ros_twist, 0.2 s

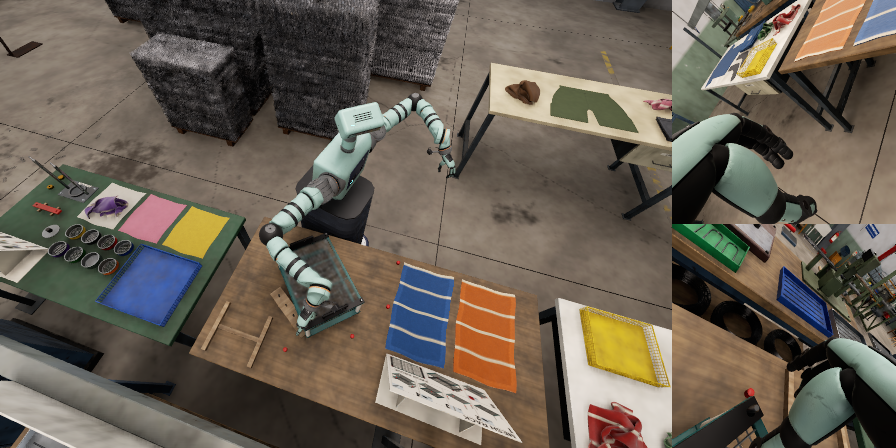R 268 -719 1018, 1 0 -100, -20 -98 0, 61, tips 13 -10 103, 13 89 104, 5 37 62. L 473 292 1051, 0 0 -100, -96 28 0, 40, tips 13 -13 105, 18 -66 105, 4 -65 105. Base. Camera 462 -874 2125, -25 47 -85, 86 51 2

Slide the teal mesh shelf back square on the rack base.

right_twist: {linear: {x: 0.001, y: -0.001, z: -0.006}, angular: {x: 0.00, y: 0.00, z: 0.00}}
right_gripper: {position: 0.046}
right_thumb: {thumb_x: 0.000, thumb_y: 0.063, thumb_z: 0.010}
right_index: {index_x: -0.004, index_y: -0.061, index_z: 0.011}
right_middle: {middle_x: 0.000, middle_y: 0.000, middle_z: 0.000}
left_twist: {linear: {x: 0.000, y: 0.000, z: 0.000}, angular: {x: 0.00, y: 0.00, z: 0.00}}
left_gripper: {position: 0.040}
left_thumb: {thumb_x: 0.000, thumb_y: 0.000, thumb_z: 0.000}
left_index: {index_x: 0.000, index_y: 0.000, index_z: 0.000}
left_middle: {middle_x: 0.000, middle_y: 0.000, middle_z: 0.000}
cmd_vel: {linear: {x: 0.000, y: 0.000}, angular: {z: 0.00}}
